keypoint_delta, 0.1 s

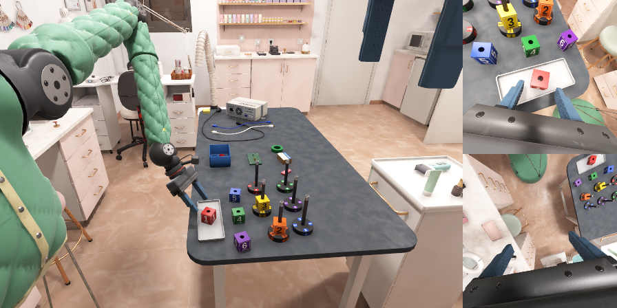R 149 35 249, 0 100 0, 6 0 100, 110. L -112 570 720, 56 80 -23, -39 0 -92, 62. Camera 642, 0 47 88, 100 1 0

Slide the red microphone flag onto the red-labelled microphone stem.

R500500501500500499500500499 L511515496
